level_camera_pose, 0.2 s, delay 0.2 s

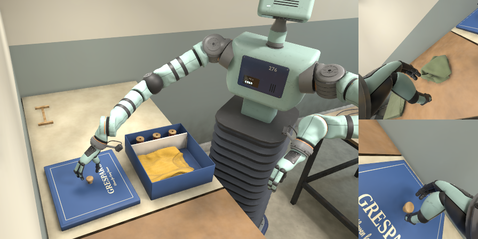R -275 851 875, 0 100 -1, -77 0 -63, 49, tips 13 8 105, 18 70 106, 4 70 105. L 351 651 676, -10 99 -10, 69 14 71, 49, tips 12 -9 105, 18 -70 105, 3 -70 105. Base. Camera 923, 5 55 83, 100 -8 0
R431713469500600499423500437049t500500500i500500500m500500500 L588663419490599490569514571049t500500500i500500500m500500500 B500500500

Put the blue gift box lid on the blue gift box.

R431716469500600500423500437037t500507500i500496500m500497500
